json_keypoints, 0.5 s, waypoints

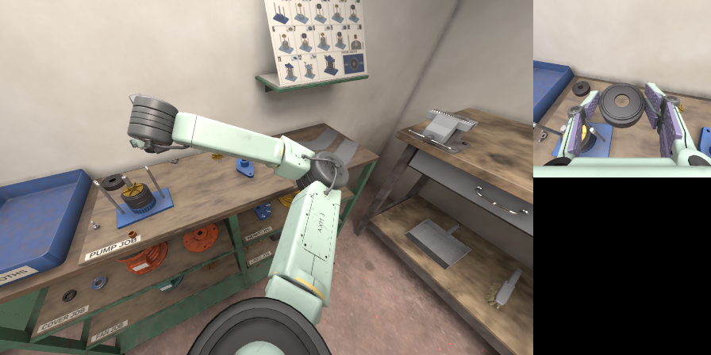R 728 279 220, 71 47 -52, 55 -83 0, 71. Base. Camera 239 -8 486, 74 -7 -67, -9 -100 0
{"arm": {"points": [642.2, 222.3, 282.4, 702.4, 316.8, 220.0, 752.6, 241.4, 220.0]}, "base": [0.0, 0.0, 0.000]}

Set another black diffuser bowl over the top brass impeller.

{"arm": {"points": [560.4, 302.1, 286.6, 630.0, 387.4, 224.1, 669.5, 317.0, 224.2]}, "base": [-0.1, 0.3, 0.000]}
